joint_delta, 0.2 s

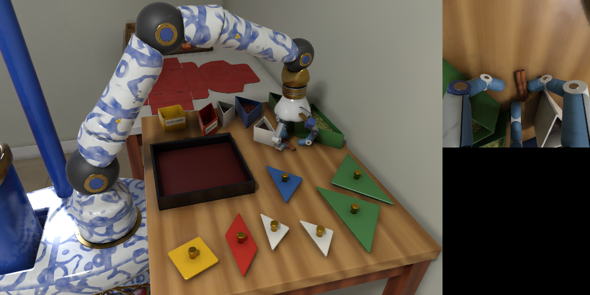R joints -10 28 -3 86 2 66 -147, 558 73 859, 1 1 -100, -90 44 -1, 42, tips 0 -29 132, 25 14 132, -25 14 132. Torso joints 364. Base. Camera 208 -649 1384, 18 81 -56, 97 -23 -2

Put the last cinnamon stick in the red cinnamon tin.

R500502500502500496500501t500502500i499500501m500501501 B500500500
